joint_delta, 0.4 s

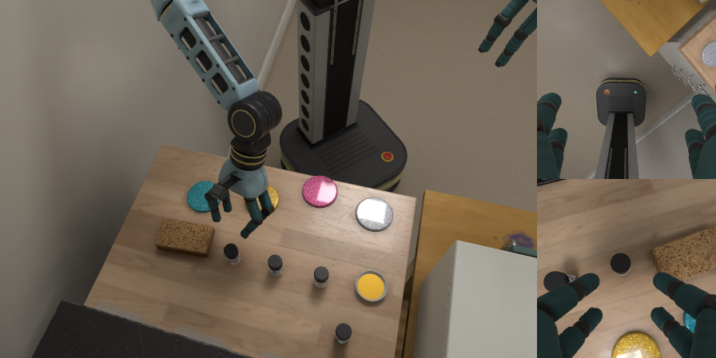R joints -5 105 -24 105 -114 54 -1, 417 -576 972, 23 -40 -89, -87 -50 0, 47, tips 19 -31 131, 19 31 131, -19 31 131, -19 -32 131. L joints 114 3 -95 69 -67 95 -24, 473 -44 1190, 0 0 -100, 0 -100 0, 112, tips 19 66 131, 19 -66 131, -19 -66 131, -19 66 131. Torso joints 778. Camera 767 -636 1704, -47 18 -87, 48 87 -7

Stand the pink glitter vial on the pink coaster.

R483471524475483505481500t500500500i500500500m500500500r500500500 L500499500499500500500500
